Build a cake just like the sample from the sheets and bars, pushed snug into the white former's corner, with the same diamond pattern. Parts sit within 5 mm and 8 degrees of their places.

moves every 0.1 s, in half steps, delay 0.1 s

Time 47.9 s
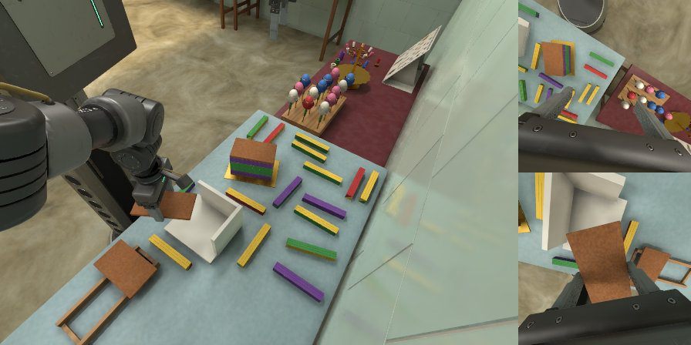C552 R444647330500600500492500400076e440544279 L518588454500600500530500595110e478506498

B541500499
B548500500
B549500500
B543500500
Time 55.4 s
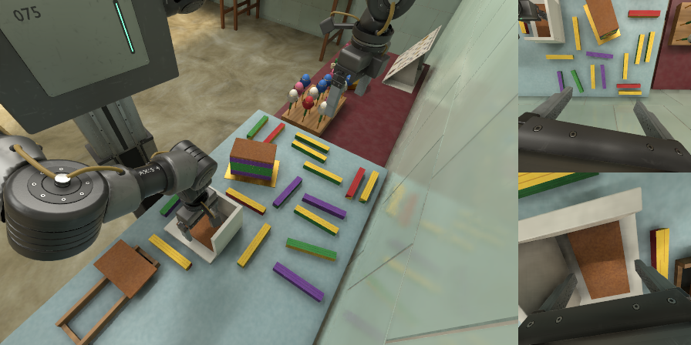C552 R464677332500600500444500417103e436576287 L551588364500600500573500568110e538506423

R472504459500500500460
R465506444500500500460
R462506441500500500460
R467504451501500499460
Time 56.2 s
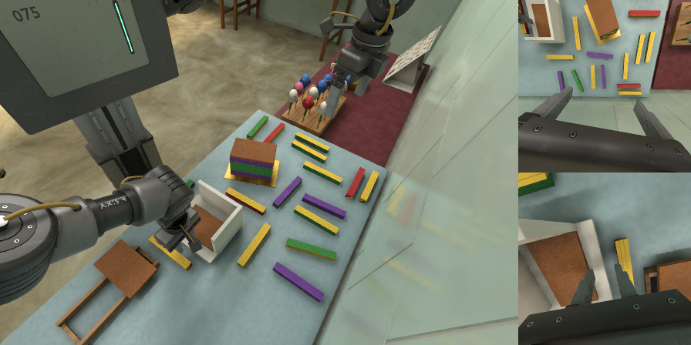C552 R454678317500600500444500417029e426576274 L550588364500600500573500568110e538506423

L500502500500502500500
R500512500 L499518499500512500500
R501524501 L497542497500526500500
R501524501 L497570497500550500500
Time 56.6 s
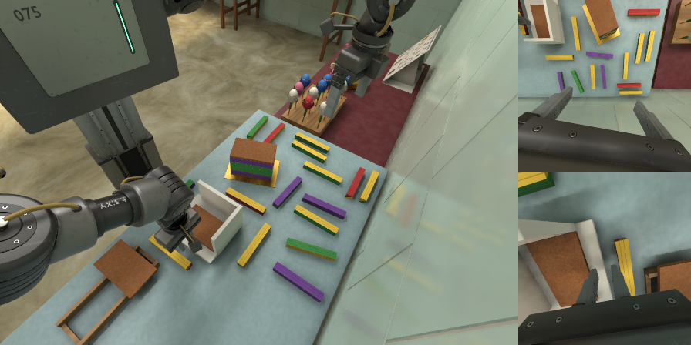C552 R454679317500600500444500417024e426577274 L551589364500600500575500566110e538507423

R503516503 L499590499500572500460
R507510510 L497596500500584500460e524554490
R512504520 L496592499500592500460e525562491
R513500524 L497586497500594500460e524564492
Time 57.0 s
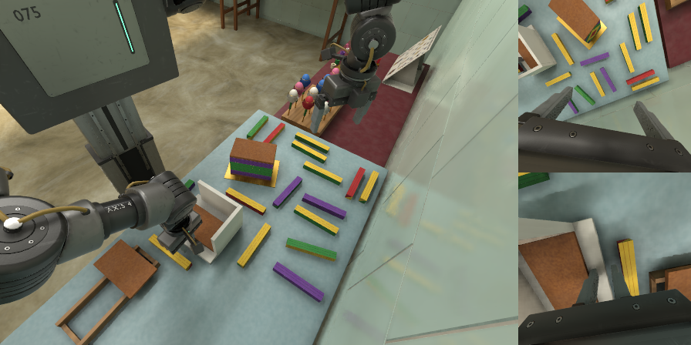C552 R455683318500600500444500417024e426580276 L550606364500600501597500524104e542516421

R515498522 L497580497499594499460e520562491
R513498518 L497578497497594500466e515556493
R512500517 L496578499500596500500e514558491
R507500513 L499576499500594500500e511556488
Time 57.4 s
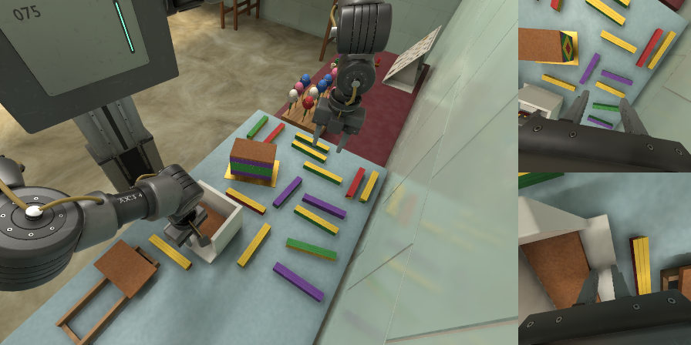C552 R457683322500600500444500417024e429580280 L549622363500600500593500464054e546529418

L497576497500594500500e508550489
R499494499 L497578497499594499500e507554490
R491488489 L496582499499596499500
R478482476500502500500 L497584497500594500500e504558484
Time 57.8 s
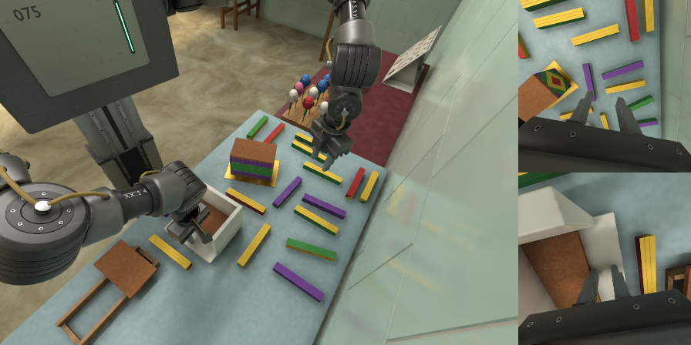C552 R458683324500600500444500417024e430580281 L549641363500600500540500409042e548541415

R463476464500504500500 L494590497500594500500e503568483
R442466444500506500500e456464439 L494598497499588499500e498576484
R427456429500508500518 L497596497499576499500e495568482
R415450421500510500500 L499578499500550500500
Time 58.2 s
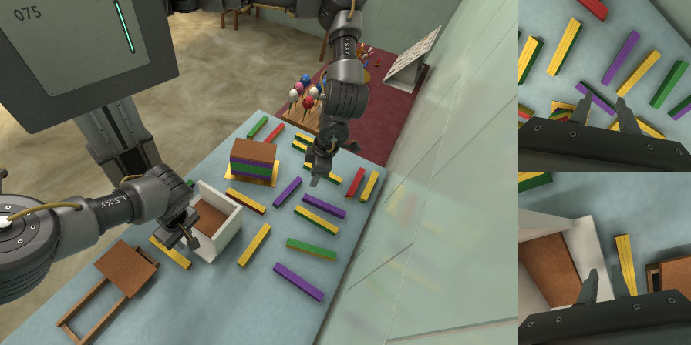C552 R451678316500600500442500419024e424575272 L548660362500600500475500403042e548555411

R414450420501512501500 L499552499500524500500
R414450420501512501500 L497524500499508499500
R415450421499512501500
R417450422499512501500e394444442 L500500503
